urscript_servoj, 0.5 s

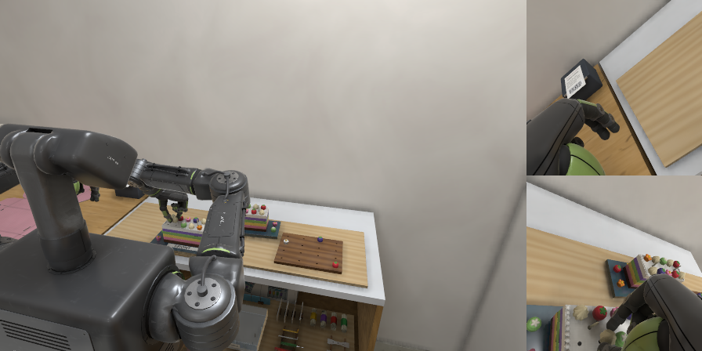R joints 100 -9 -93 76 66 -103 111, 497 103 976, 1 1 -100, 86 -50 0, 6, tips 15 31 124, 16 60 125, 6 44 69, -10 41 62, -21 39 56. L joints 67 84 -48 115 78 -76 30, 444 393 1012, 0 0 -100, -100 1 0, 69, tips 15 -5 124, 23 -89 125, 6 -88 125, -10 -40 66, -22 -39 60. Torso joints 363. Base. Camera -303 -392 1536, 88 22 -42, 24 -97 1
servoj([1.7506, -0.1496, -1.6152, 1.3233, 1.1584, -1.7896, 1.9398]) # right
rq_move(239) # right
set_thumb([0.015, 0.031, 0.124]) # right
set_index([0.016, 0.060, 0.125]) # right
set_middle([0.006, 0.044, 0.069]) # right
set_ring([-0.010, 0.041, 0.062]) # right
set_little([-0.021, 0.039, 0.056]) # right
servoj([1.1717, 1.4601, -0.8371, 2.0059, 1.3530, -1.3328, 0.5168]) # left
rq_move(73) # left
set_thumb([0.015, -0.005, 0.124]) # left
set_index([0.023, -0.089, 0.125]) # left
set_middle([0.006, -0.088, 0.125]) # left
set_ring([-0.010, -0.040, 0.066]) # left
set_little([-0.022, -0.039, 0.060]) # left
set_torso([0.363])
set_base([0.000, 0.000, 0.0000])

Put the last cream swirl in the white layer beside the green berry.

servoj([1.7384, -0.1470, -1.6233, 1.3298, 1.1494, -1.7821, 1.9451]) # right
rq_move(255) # right
set_thumb([0.016, 0.034, 0.124]) # right
set_index([0.016, 0.056, 0.124]) # right
rq_move(72) # left
set_middle([0.006, -0.089, 0.125]) # left
set_base([0.000, 0.000, -0.0004])
